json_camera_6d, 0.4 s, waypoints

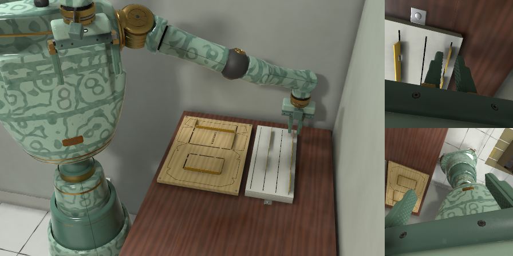R -225 -120 918, 0 81 59, -93 22 -30, 110. L 375 7 1553, -1 79 61, 97 14 -18, 20. Base. Camera 961, 0 -80 -59
{"right": {"position": [-0.225, -0.120, 0.918], "rotation": [0.373, 0.548, -0.748, -0.928, 0.224, -0.298], "gripper": 0.110}, "left": {"position": [0.375, 0.007, 1.553], "rotation": [0.227, -0.592, 0.773, 0.974, 0.142, -0.177], "gripper": 0.020}, "base": [0.000, 0.000, 0.000]}

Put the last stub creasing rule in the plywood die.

{"right": {"position": [-0.225, -0.120, 0.918], "rotation": [0.373, 0.547, -0.750, -0.928, 0.225, -0.298], "gripper": 0.110}, "left": {"position": [0.374, 0.013, 1.558], "rotation": [0.226, -0.587, 0.777, 0.974, 0.137, -0.180], "gripper": 0.020}, "base": [0.000, 0.000, 0.000]}
